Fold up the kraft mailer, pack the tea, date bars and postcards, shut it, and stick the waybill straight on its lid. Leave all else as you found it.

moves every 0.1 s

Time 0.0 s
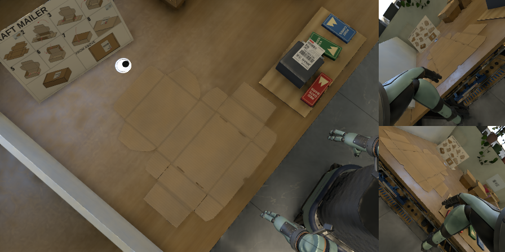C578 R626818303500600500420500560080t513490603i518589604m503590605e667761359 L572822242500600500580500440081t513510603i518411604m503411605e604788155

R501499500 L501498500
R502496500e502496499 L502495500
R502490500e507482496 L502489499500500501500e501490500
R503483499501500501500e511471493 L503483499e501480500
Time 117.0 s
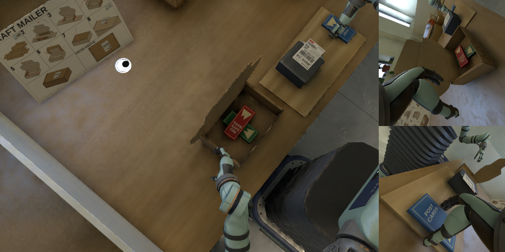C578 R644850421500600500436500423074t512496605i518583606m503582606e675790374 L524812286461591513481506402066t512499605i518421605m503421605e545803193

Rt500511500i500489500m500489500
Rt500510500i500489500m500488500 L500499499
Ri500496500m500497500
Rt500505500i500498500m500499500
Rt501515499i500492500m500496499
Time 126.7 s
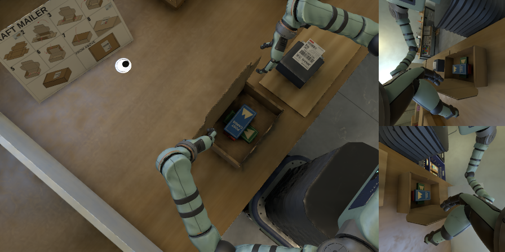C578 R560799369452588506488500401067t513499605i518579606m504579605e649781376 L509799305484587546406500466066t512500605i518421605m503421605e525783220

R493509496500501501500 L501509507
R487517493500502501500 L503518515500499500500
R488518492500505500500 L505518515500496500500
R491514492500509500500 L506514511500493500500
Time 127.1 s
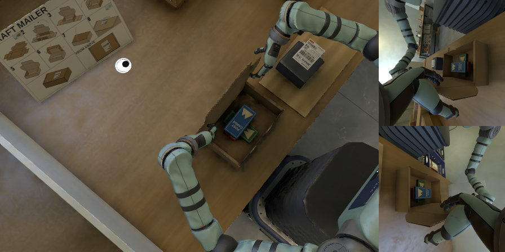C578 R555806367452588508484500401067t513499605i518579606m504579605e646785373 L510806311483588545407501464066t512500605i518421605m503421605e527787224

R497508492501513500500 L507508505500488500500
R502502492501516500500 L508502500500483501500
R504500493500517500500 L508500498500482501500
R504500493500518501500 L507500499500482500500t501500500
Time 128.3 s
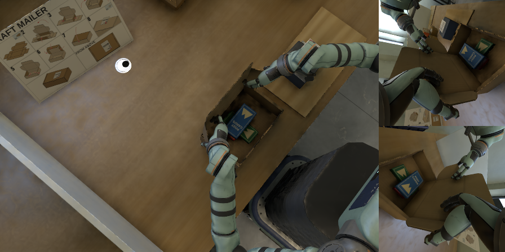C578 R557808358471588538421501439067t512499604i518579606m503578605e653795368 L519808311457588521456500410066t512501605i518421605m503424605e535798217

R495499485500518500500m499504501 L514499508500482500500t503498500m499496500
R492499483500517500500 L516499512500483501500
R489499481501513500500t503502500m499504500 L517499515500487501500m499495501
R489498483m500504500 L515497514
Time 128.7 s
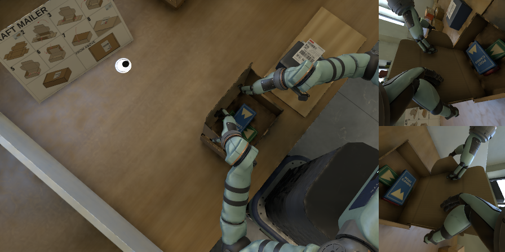C578 R554808350482588545407500462067t514500605i518579606m503579606e645798363 L525808316453588509482500402065t513499604i518421605m503422605e538802225

R500493497500496500500t501500500m500502500 L504493501500504500500m500496500
R512487511500488500500t499504501i500497501m501497500 L492488486500512500500t502500501e491492484
R516483515500484500500t498499500i500501500m501498500 L487484480500519500500m501501500e487487477
R515481514500482500500 L489481481500522500500m501503500e485483479
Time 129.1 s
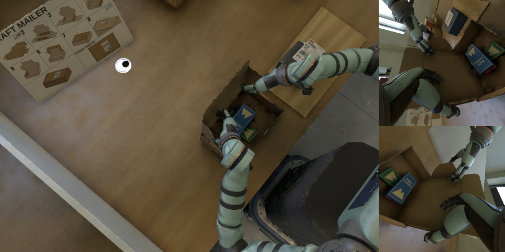C578 R556804353476588542414500449065t514501605i518578606m503579606e649795367 L523804313455588516467500406068t515500605i518421605m503418605e535798220

R512483511500482500500t498498499 L494475486502516498500t499500500
R510488506500483500500t499499500e510492508 L500471492503506495500i500503500
R513494498500486500500 L507474497504493492500t498500500i499502500
R518499491500489500500t500502500i500498500m500498500 L511478500504483491500t499489501i499508501m500504500
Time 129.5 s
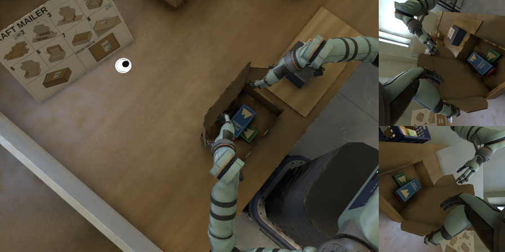C578 R560799355467587535428500431068t512499605i518580606m504580606e655791371 L523795309461589525456505411065t514500605i518423605m504421605e530792216

R521503485500491500500t500503500i500496500m500496500 L513482502503480491500t499498500i500503500m500505500
R522505483500494500500i500496500 L513484503503479491500t499500499i500503500m500505500
R517509487500497499500t500503500i500496500m500496500 L512485504504479491500t499502499i500502500m500505500e499499514
R511512492500498499500t500503500i500496500m500495500 L511486505505479492500t500498499i500503500m500505500e501500517
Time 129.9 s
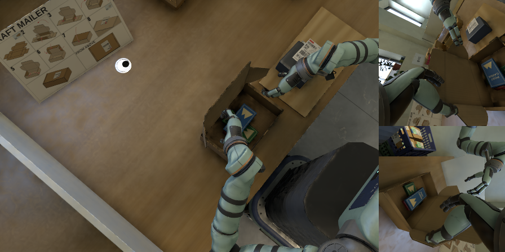C578 R569802348463587532436500423061t512502605i518575606m504576606e662793371 L529787310468593518491516402057t513497605i518428606m504427605e529790221

R507517494t500503500i500496500 L510486508506479493500i500503500m500504500
R505521495t500505500i500496500m500495500 L510485512508479495500t500496500i500503500m500505500
R505525496500500501500t500503500i500496500m500495500e510519485 L508485517510478496500t500495500i500503500
R504528497t500505500i500496500m500495500e511521483 L506485522511477496500t500495500i500504500m500504500
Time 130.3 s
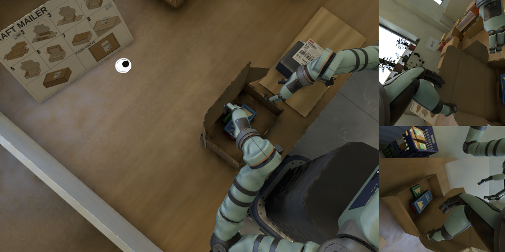C578 R571810347462587531437501422052t512506605i518571606m504570606e667800367 L532782315470594518521525405049t513493605i518431606m504432606e530790231

R503529498t500503500i500495500m500495500e510518484 L504486525511477496500t500496500i500504500m500503500
R502530499502500500500t500505500i500495500m500494500 L503487527512477497500t500495500i500505500m500504500
R499531501505500501500t500504500i500495500 L502488527512477498500
R495532502508500502500t500506500i500495500m500495500 L501489526512478498500t500496500i500505500m500504500
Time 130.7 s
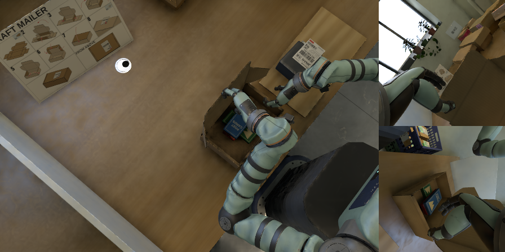C578 R572824346461586533437501422042t512510605i518565606m504564606e670807360 L533776327468592524554538425039t513488605i518436606m504436606e536791248

R492530504509500503500i500495500 L500492521511484498500t500496500m500503500
R491528506509500503500t500505500i500494500m500495500 L498497514508490500500t500496500i500505500m500505500
R491525506508500504500t500505500 L497507507505495501500t500496500
R492522505506499505500t500505500i500494500m500495500 L497516502504499502500t500495500
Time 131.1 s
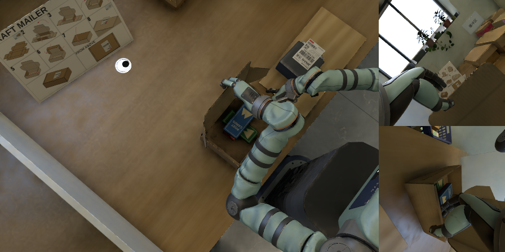C578 R568839350457579544437509423029t513517605i518558606m504558606e671812354 L532775336464589529569546444028t513483605i518442606m504442606e540791255

R493520505504499505500t500506500e500508489 L498520499503500503500t500496499i500504499m500502499
R494516505503500504500t500506500i500495500m500495500 L500520499t500489498i500510498m500505499
R496508503t500506500i500494500m500494500 L501512499500501501500t499496500i500506500m500505500
R499501500501500501500t500506500i500494500m500494500 L501502499500501501500i500504500
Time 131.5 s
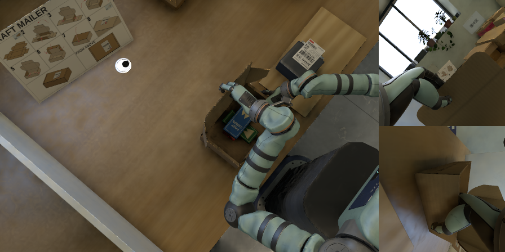C578 R565847352453575547437509423016t513523605i518552606m504552606e671814350 L532783336461587532567550445014t513474604i518449605m504446605e539794249

Rt500506499i500493499m500494499 L501499499t500499501i500503500m500504500
Rt500506499i500498499m500494499 Lt500497500i500505500m500505500
R501499500t500506500m500494500 Lt500496500m500505500
Rt501506498i499494498m500498499 Lt500495500i500505500m500505500
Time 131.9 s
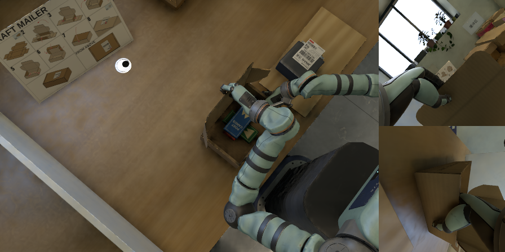C578 R565847352452574547437509423007t513528605i518549605m504547606e671814350 L532783336461587532567550445008t513473604i518453605m504451605e539794249

Rt502519493i499486495m500494496 Lt500496500i500505500m500505500
Rt504529485i499479491m500490493 Lt500496500m500505500
Rt504531483i499478489m500488493 Lt501493498i500506498m500502499
Rt504532483i499478489m501488494 Lt502480492i499514493m500504497
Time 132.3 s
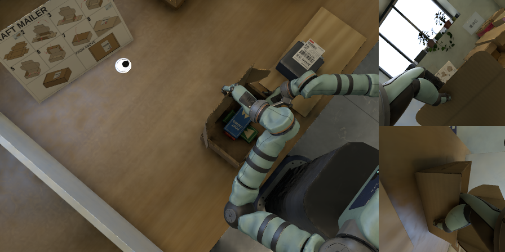C578 R565847352452574547437509423003t513530604i517547605m502546605e671814350 L532783336461587532567550445003t513471605i518455606m504456605e539794249

Rt504531483 Lt504469483i498521488m500508494
L501499498501500501500t504468482m500509494e497498497
L508500492507499508500t504469483i496520489m501510495e496502489
L515502486513499515500e496507480
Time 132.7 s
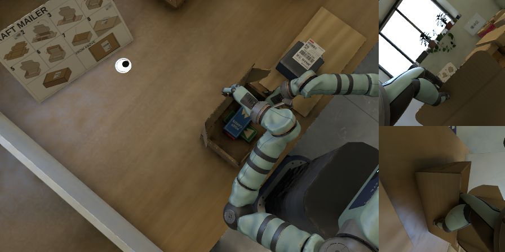C578 R565847352452574547437509423003t513530604i517546605m507546605e671814350 L533784335457583535565555448000t512467604i518458605m501457604e539794247

L517505484515500518500
L515508486515500519500m503510494
L513512488515500519500
L509517491514500518500e497503484
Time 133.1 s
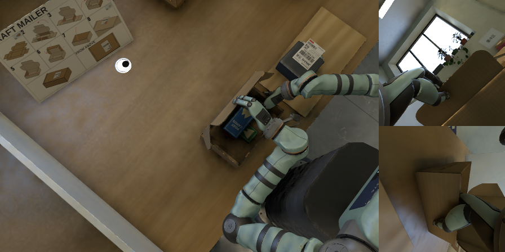C578 R565847352452574547437509423003t513530604i517546605m507546605e671814350 L540786330437558551546581464000t512467603i518457605m501457605e538798238

L499519500513500516500e495499491
L489519508512500515500t504472484i497522487m503512493e496497498
L484520512510500513500
L483520513509501511500
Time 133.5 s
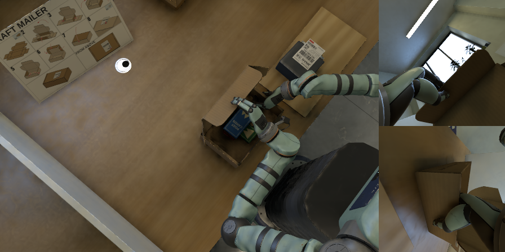C578 R565847352452574547437509423003t513530604i517546605m507546605e671814350 L537792332426532559525595480000t513466603i518457605m505456604e537797237

L486523511506501508500t504473485m499511494
L490525508504500505500
L492526506502500502500t503471484m498509495
L495525504
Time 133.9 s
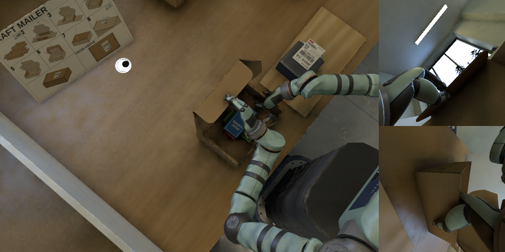C578 R565847352452574547437509423003t513530604i517546605m507546605e671814350 L532801336424519562515598489000t514467604i518457605m508455605e540800239

Li497522488m496513494
Ri499478488m498487493 L500507500t504470483m496513494
L501505499
hold
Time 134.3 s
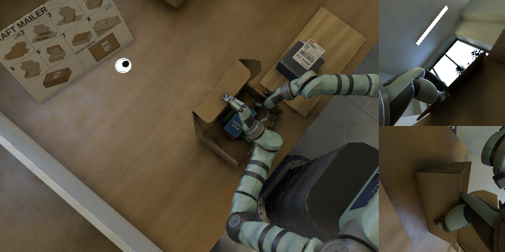C578 R565847352452574547437509423003t513530604i517546605m504546605e671814350 L531803337424518562514598490001t513466603i518454606m505451606e541801239

Rm501489494
hold
Rt503524489i499483492m502492496 Lt503478489i498519491m502512495
Rt501509497i500494498m501497499 Lt501492497i499507498m501504499
Rt500499500i500501500m500501500 Lt500501500i501500500m500499500
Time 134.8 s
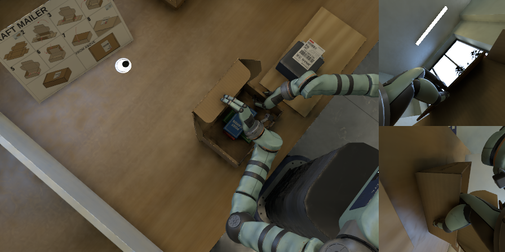C578 R565847352452574547437509423004t513530604i518547605m502546605e671814350 L531803336424518562514598489002t513466604i518453606m502451606e541800239

Rt500499500i500501500 Lt500501500i501499500
Rt500499500i500502500m500502500 Lt500502500i500500499m500499499
Rt500498500i500502500m500502500 Lt500502500i499500499m500499499
Rt500495500i500505500m500507500 Lt500506500i499496499m500496499
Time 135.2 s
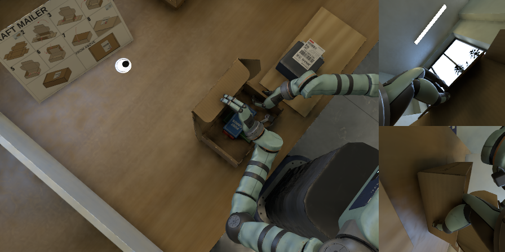C578 R565847352452574547437509423009t512527604i518549606m502549606e671814350 L531804336424520562516598488008t513469604i519449607m502448606e541801239

Rt500494500i500507500m501507500 Lt500507500i499494498m501494499
Rt500497500 Lt500506501i499495498m501495499
Ri500503500
R501498498t500499500i500501500m501502500 L501499499t500505501i499498499m501497499e498497502
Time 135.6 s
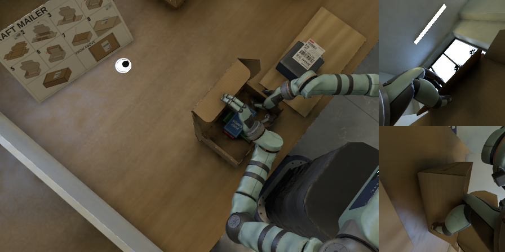C578 R565847352452574547437509423020t512523604i518556606m503555606e671814350 L531805336424520562516598487022t513475604i518441605m503441605e541801239

R503493497499500499500t500498500i500502500m501503500 L508496493
R505487495498500498500 L515493487t500505500i500498499m501497499
R506481494497501496500t500496500i500504500m500504500 L521490483498500498500
R507477493496501495500t500498500i500502500m500501500 L524486482495499495500t500504500i500498500m501498500
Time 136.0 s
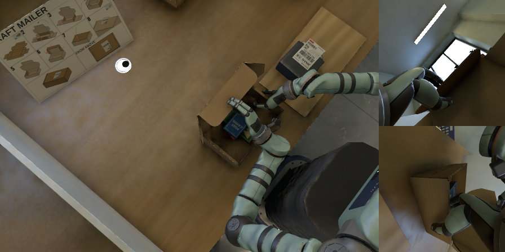C578 R567842350455577545437509423025t512521604i518558606m504559606e671813352 L538802332425523562518597486030t513480605i517438604m504437604e541802236

R507471493494500493500t500494500i500506500m500506500 L525483484490497489500e504505495
R507466494491500492500 L525480487485497485500t500504500i500497501m500498501e507506501
R507463495487501492500 L520479491482499484500i500498501m499499501e508506504
R507462496485501493500i500501500m500501500 L511478494481501485500t500504500m499498501e506503508
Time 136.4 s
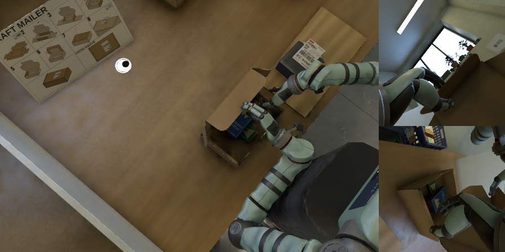C578 R570828348465587535437505422036t512516604i518564606m504564606e668807360 L548795326431550552538586467037t513484605i517435605m504435605e543804235

R505463497486502495500t501497500i500503500m500502500 L502477496482503488500t500504500i501499500
R504464499488504496500i500502500 L495477496483504490500
R504468500490506497500t500495500i500504500m500504500 L490478495483505491500t500504500i500497500m500497500
R505472501492507498500t500498500i500501500m500502500e498489510 L487479493483507492500t500502500m500498500e492490507
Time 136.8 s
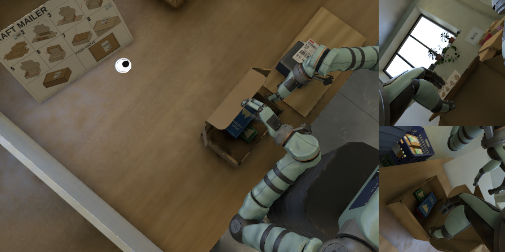C578 R573814347472594520433496426041t513512604i518566606m504566606e666798368 L546787324444574538548566443042t513488605i518434605m503434606e544803239

R505475502493508498500t500495500i500505500m500505500 L485482492485508492500t500505500i500495501m500495500
R505477502493508499500t500498500i500502500m500502500 L483486491487509492500t500502500i500498500m500498500
R505478503492509500500t500494500i500506500m500506500 L480491488490512492500t500505500i500495500m500495500
R504477504492510500500t500498500i500502500m500502500 L477497485492515492500t500502500i500498500m500498500
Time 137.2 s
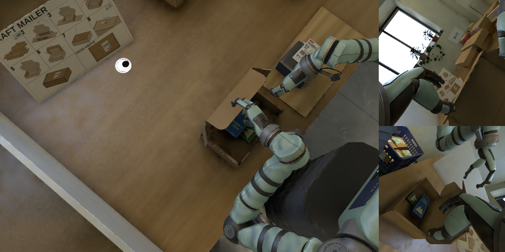C578 R575804348476596512423489437049t513508605i518570606m503571606e667794371 L539781320459586529544547424050t512492605i518429605m503429606e538798237

R502476507491510500500t500494500i500506500m500506500 L471500481492518493500t500505500i500495500m500495500
R499476510490511501500t500497500i500502500m500502500 L467502478492522493500t500503500i500498500m500497500
R494477514489512502500t500494500i500506500m500506500e498495503 L466503479493524493500t500505500i500496500m500495500
R490478519489512503500t500497500i500503500m500503500e494497502 L466504483494524493500
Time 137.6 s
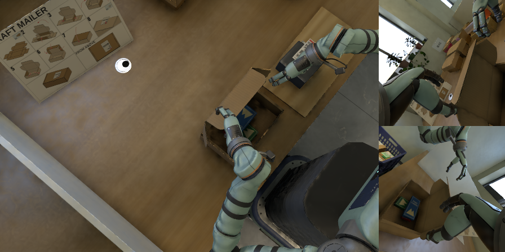C578 R575795352476597503415481451058t513504605i518575606m503575606e667790374 L528782312475593528525534409058t512496605i518426606m503425606e528789216

R485479523489513503500t500494500i500505500m500505500e491496502 L470507493496522493500t500506500i500494500m500494500
R480482525490512503500t500496500e486496501 L475511502498520492500
R472492521494508502500e477499498 L481514508500516492500
R466502513497504502500e470502495 L487516511502511493500
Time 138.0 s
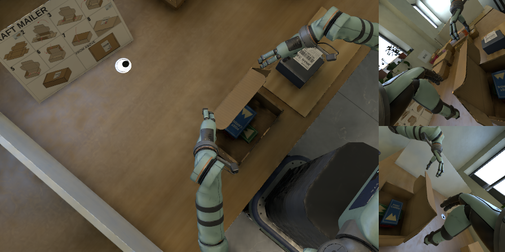C578 R566787362472596492409471470069t512498605i518580606m503580606e660788375 L516787310496596529498528404070t512502605i518420606m503419606e527786213

R470507503e473504493 L494510507502505496500
R479508497e480505493
R489504495
R496501496
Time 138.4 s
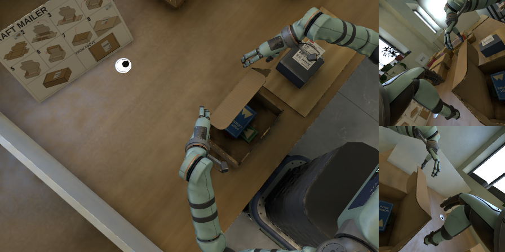C578 R554790363471595490409470473070t512498605i518580606m503580606e652789372 L513791313503595531492531405071t512502605i518419606m503419606e527787215

hold
hold
hold
hold
